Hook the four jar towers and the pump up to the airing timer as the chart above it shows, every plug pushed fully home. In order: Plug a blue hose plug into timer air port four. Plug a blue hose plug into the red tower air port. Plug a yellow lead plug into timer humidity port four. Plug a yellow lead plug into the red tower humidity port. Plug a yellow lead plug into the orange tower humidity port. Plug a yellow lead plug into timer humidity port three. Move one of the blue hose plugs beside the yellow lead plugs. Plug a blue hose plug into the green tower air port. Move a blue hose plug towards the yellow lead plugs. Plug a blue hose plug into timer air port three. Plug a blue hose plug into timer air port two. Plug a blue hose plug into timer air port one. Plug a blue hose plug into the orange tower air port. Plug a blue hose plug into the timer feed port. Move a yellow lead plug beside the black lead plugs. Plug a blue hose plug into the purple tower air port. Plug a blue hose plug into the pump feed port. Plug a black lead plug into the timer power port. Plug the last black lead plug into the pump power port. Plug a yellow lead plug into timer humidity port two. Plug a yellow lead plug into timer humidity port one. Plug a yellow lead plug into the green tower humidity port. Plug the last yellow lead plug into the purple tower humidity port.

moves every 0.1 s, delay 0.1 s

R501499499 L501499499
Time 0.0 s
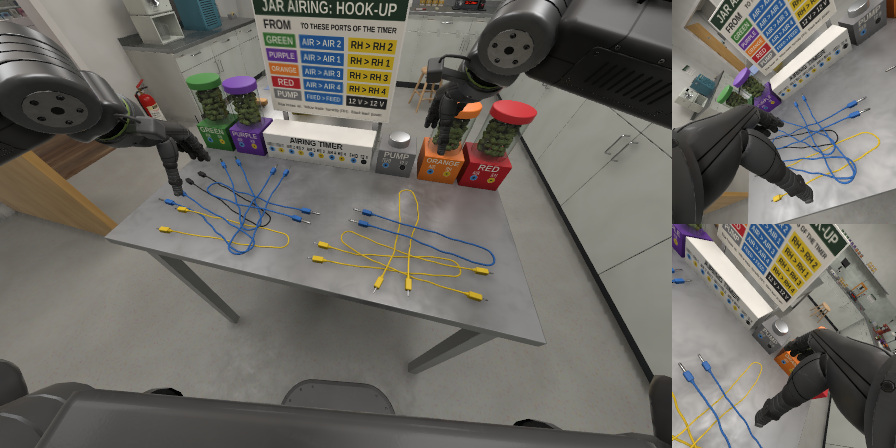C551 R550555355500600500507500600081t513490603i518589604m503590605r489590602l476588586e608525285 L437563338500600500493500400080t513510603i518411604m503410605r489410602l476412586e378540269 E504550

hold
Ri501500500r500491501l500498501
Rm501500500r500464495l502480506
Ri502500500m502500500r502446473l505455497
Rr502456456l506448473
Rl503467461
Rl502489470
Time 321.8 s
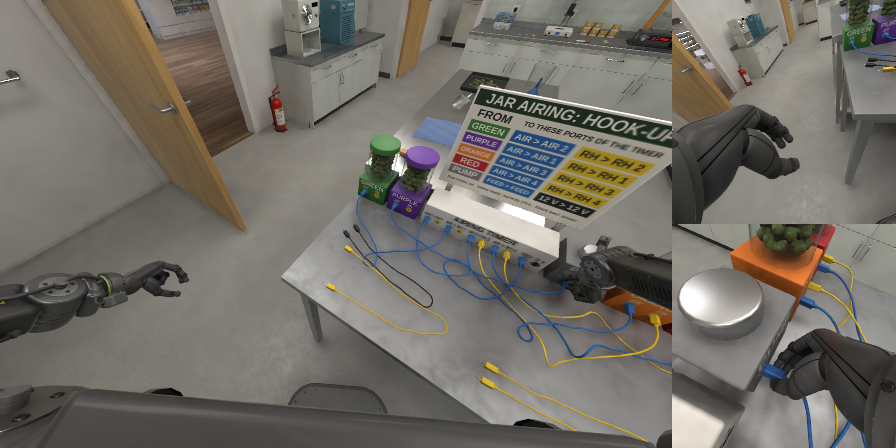C551 R670652325495587549577534447012t513527605i520551605m506551606r492534555l482533550e627562261 L407628313538593501501500400021t512478605i520444606m505444605r492466556l482467550e375534241 E504550

Rt505534482i497484493m498481491r500500498l500500498
Rt507544469i496478488m498476486r500500497
Rt507542470l501500498
Rt507542470i496478488r500500498l501500498
Rr500500498
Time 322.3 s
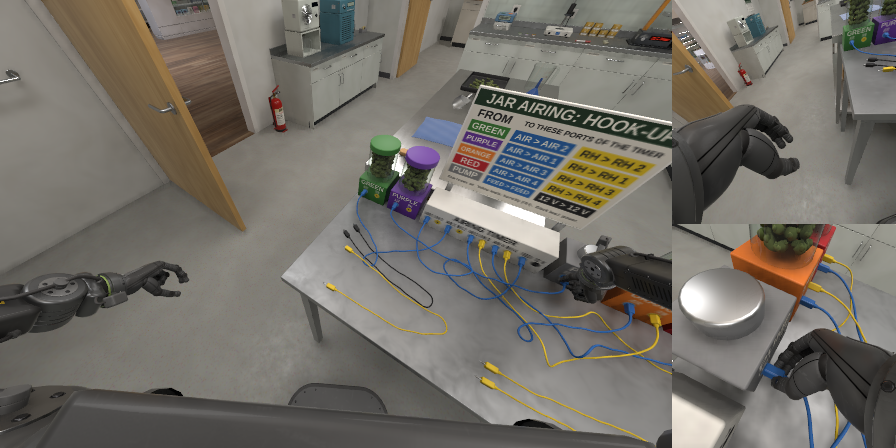C551 R670652325495587549577534447007t513530604i519550605m506549605r492533553l483533548e627562261 L407628313538593501501500400021t512478605i520444606m505444605r492466556l482467550e375534241 E504550

R500499499500501500500r500500498l500500498
R499499502499504501500
R499499504499508501500r500500498l500500498
R501500506501506499500
R503501507503502498500
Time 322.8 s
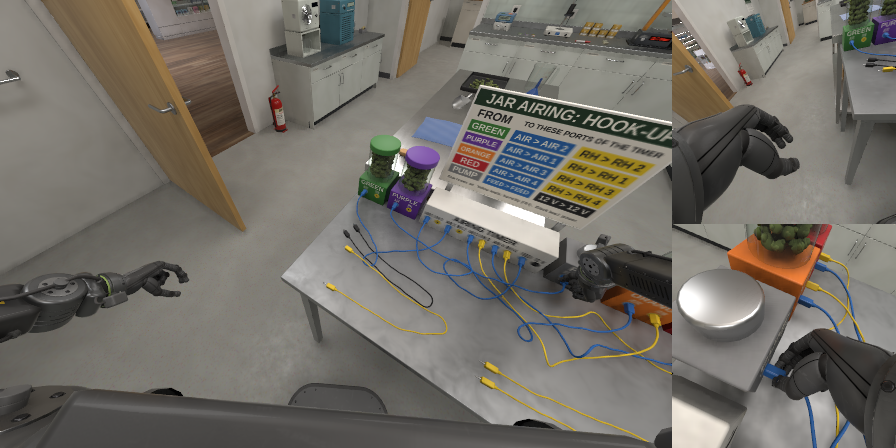C551 R670652326497587548575534443007t511530603i519550605m505550605r492533550l482533545e626562262 L407628313538593501501500400021t512478605i520444606m505444605r492466556l482467550e375534241 E504550

R504501507502499498500t509541471m498476485r500501498l500501498
R505500507500498500500
R504499506499498501500
hold
Rm498476486r499501499l500501500
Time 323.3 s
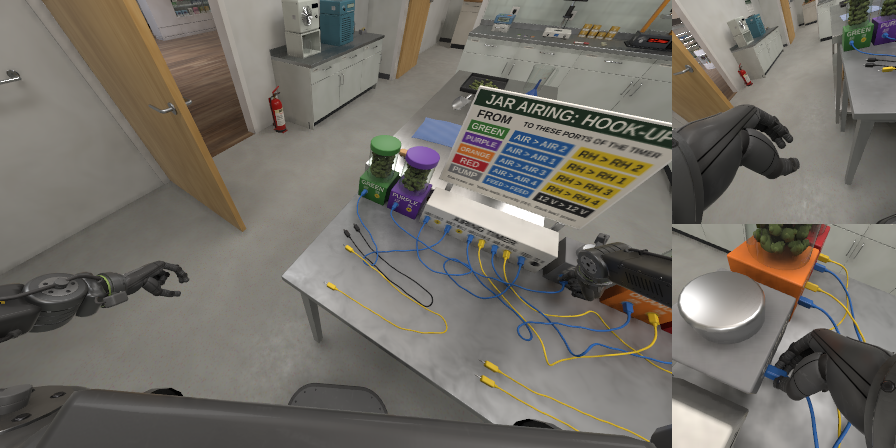C551 R671652327497587548575534443007t510530603i518550605m505550605r492534548l482534543e626563265 L408628313538593501501501400021t512478605i520444606m505444605r492466556l482467550e376534242 E504550

R503500506
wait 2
R502500503t508534481i499482492m499481490r500501500
R501500500t502513496i500494498m499493497
Rt500499500i499500500m501500500r500499500
R500498499t500499500i499501500m501501500r500499500
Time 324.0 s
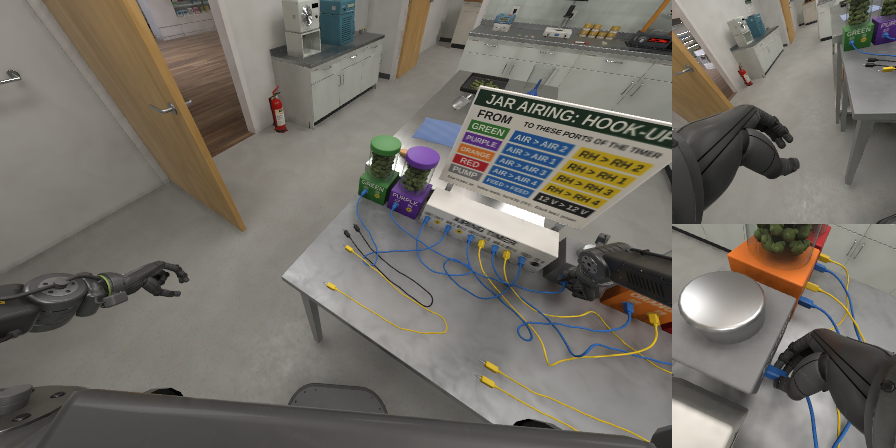C551 R671652326497587548575534443008t509529604i520550605m504550605r491536547l482535543e626563264 L408628313538593501501500400021t512478605i520444606m505444605r492466556l482467550e375534242 E504550

R500488494t501499500i499502500m501502500
R499475485t501499500i500502500m500502500
R493458472t501494500i500505500m500504500r500500501l500499501
R482448463500499500500t502495500i501505500m500504499l500500502
R460452471499494499500i501503500m500503499r500499505l500499504
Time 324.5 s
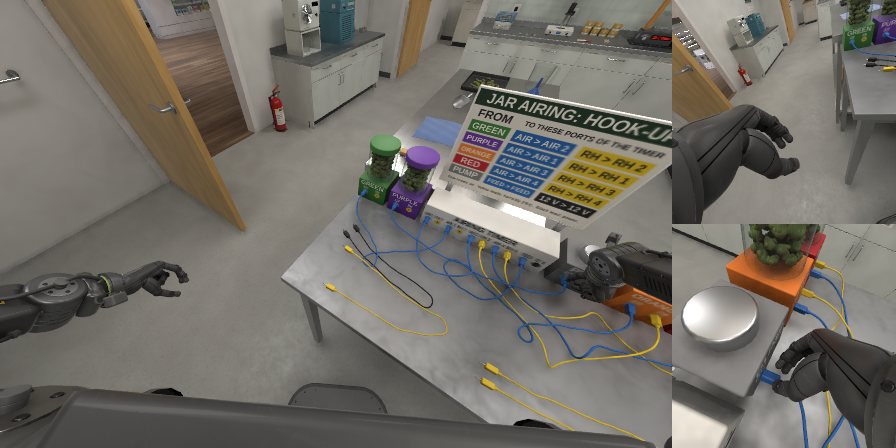C551 R670646322497587549575534444015t509526604i518554605m505554606r491535547l482535543e629559255 L407628313537593501501500400021t512478605i520444606m505444605r492466556l482467550e375534240 E504550

R439462487498489498500t502499500i501500500r500499503l500499502
R423477508498485496500i501499500m500499500l501498503
R416489522498483496500r500501503l501499503
R413496530498481495500e498498529
R411500532497481495500t501500501r500500503e494497542
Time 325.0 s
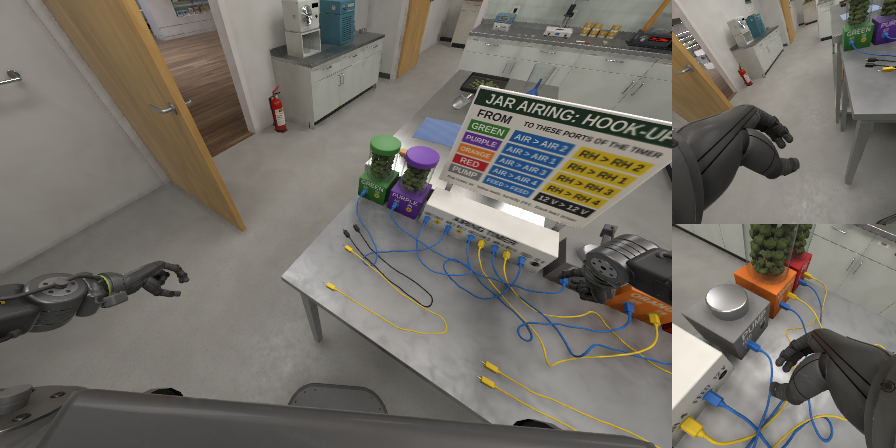C551 R648632319494588546583530453021t512523604i520556605m505556605r492534552l482533548e632555242 L408628313538593501501500400021t512478605i520444606m505444605r492466556l482467550e375534241 E504550

R411500532498481495500r500500502l500500501e490498551
R411500532498481495500e485498558
R411501531498481495500r500500501
R411501532499480495500
R411501532499481495500
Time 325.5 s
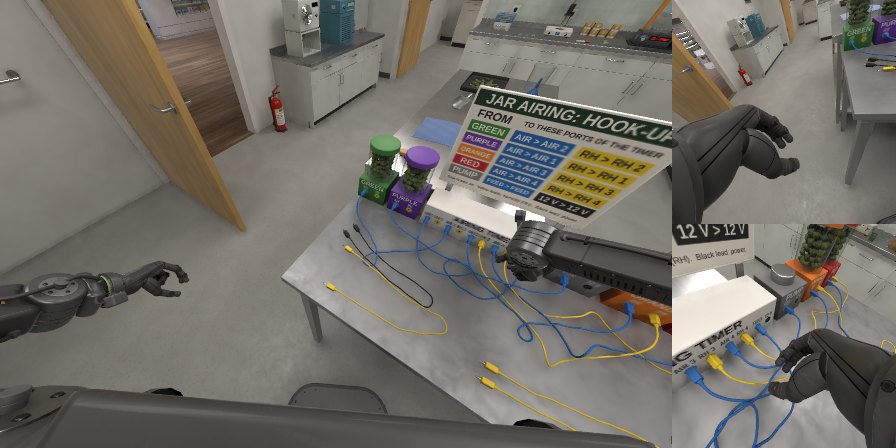C551 R614633332490590541594522475021t512522605i520556605m505556605r492534555l482533550e628555261 L407628313537593501501500400021t512478605i520444606m505444605r492466556l482467550e375534241 E504550

R411501532500481495500e460501567
R412501531500481495500e452494568
R412500531500481495500e442490568
R413500531500481494500e437491562
R412500531501481494500e433495555
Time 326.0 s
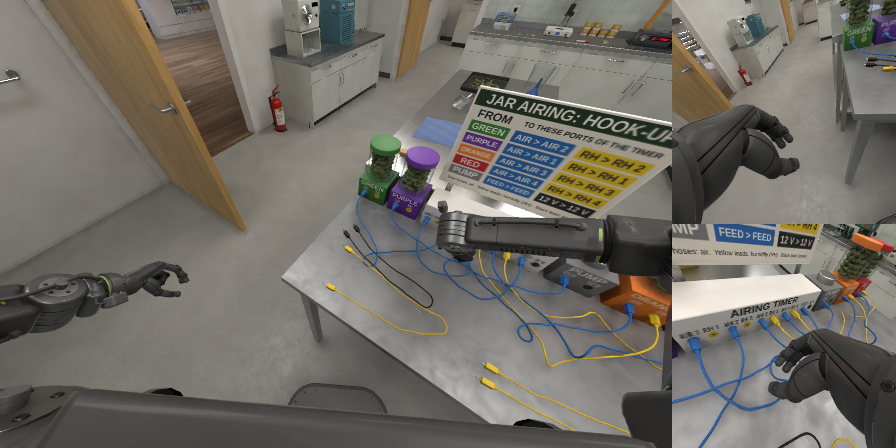C551 R579634345487592537599514500021t512523605i520556605m505556605r492534555l482533550e612554287 L408629313537593501501500400021t512478605i520444606m505444605r492466556l482467550e375534241 E504550

R412500532501481494500e429498548
R412501531501481495500e428502540
R412501531502481495500e422498534
R414502531502481495500e421503527
R419508531503482496500e426515519
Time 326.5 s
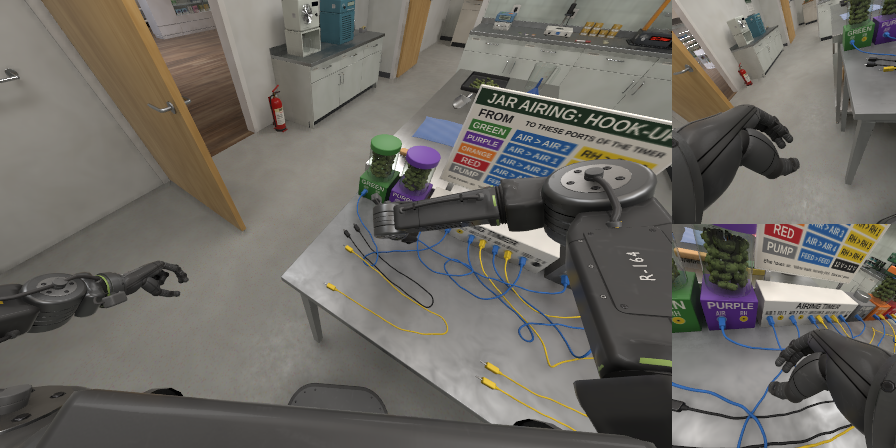C551 R544634358485593534596506526021t512523605i520556605m505556605r492534555l482533550e584553307 L408628313538593501501500400021t512478605i520444606m505444605r492466556l482467550e376534240 E504550

R428518529502484496500e434525510
R447527525502489498500
R466531519502493499500
R484525511
hold
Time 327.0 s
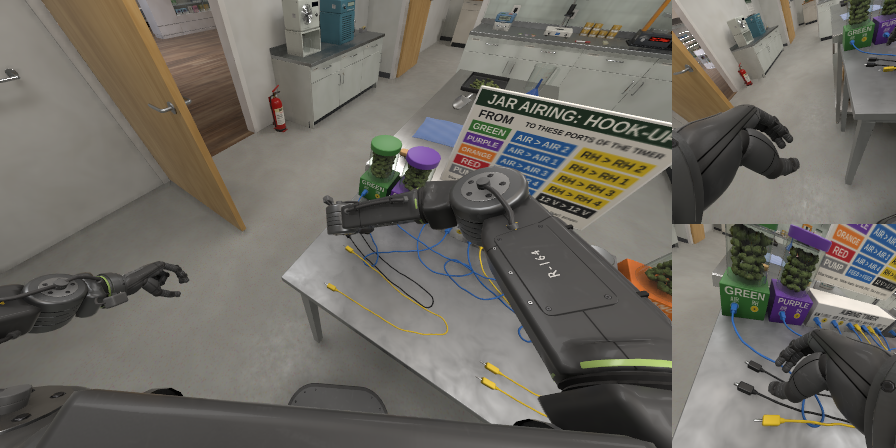C551 R518641369484593533590500544021t513523605i520556605m505556605r492534555l482533550e559562312 L408629313538593501501500400021t512478605i520444606m505444605r492466556l482467550e376534240 E504550

hold
hold
hold
hold
hold
hold
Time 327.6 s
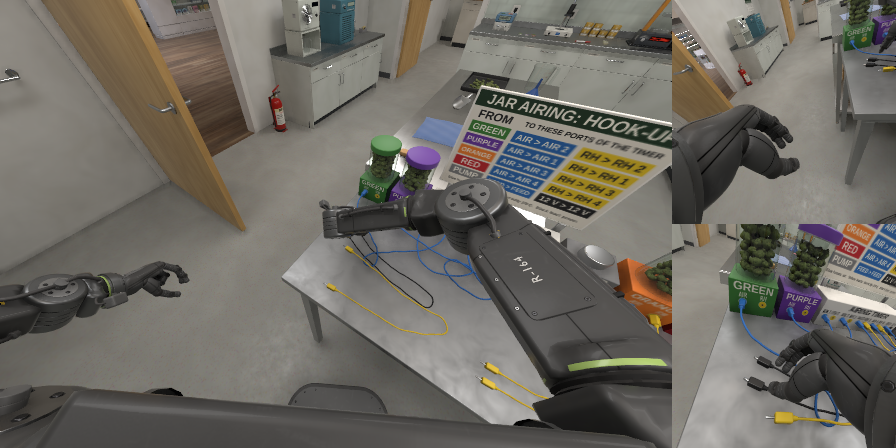C551 R516645371483593534589500545021t513523605i520556605m505556605r492534555l482533550e556565311 L408629313538593501501500400021t512478605i520444606m505444605r492466556l482467550e376534240 E504550

R502499499
hold
R502499499
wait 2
R500510503500498500500
R498521507500497500500
R496530510500496500500e486532493
R495533511e484538489
